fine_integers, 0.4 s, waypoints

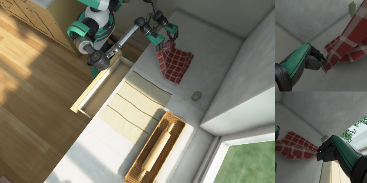R 563 -26 1132, 26 0 -97, 97 -5 26, 0, tips 15 38 125, 22 50 125, 4 48 126, -12 47 122, -28 49 109. L 591 172 1007, 27 1 -96, -96 -5 -27, 0, tips 15 -38 125, 21 -52 126, 4 -49 127, -12 -47 121, -28 -49 110. Base. Camera 774 -691 2082, -19 31 -93, 88 48 -2
56269,-2564,113154,21344,20332,2742,0,1536,3756,12473,2194,4986,12549,423,4828,12552,-1239,4721,12174,-2786,4856,10925,59089,17152,100662,-21337,20191,-2833,0,1544,-3758,12486,2148,-5239,12589,374,-4896,12654,-1247,-4710,12146,-2804,-4901,10959,0,0,0

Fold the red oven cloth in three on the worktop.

50501,-2465,107624,22239,21207,1062,0,1698,5781,11696,2007,3863,12069,447,4267,12219,-1237,4772,12170,-2777,4853,10925,54348,17582,95978,-22286,21060,-1175,24,1709,-5724,11728,2024,-4190,12176,455,-4175,12275,-1248,-4705,12147,-2789,-4985,10955,17,21,-1
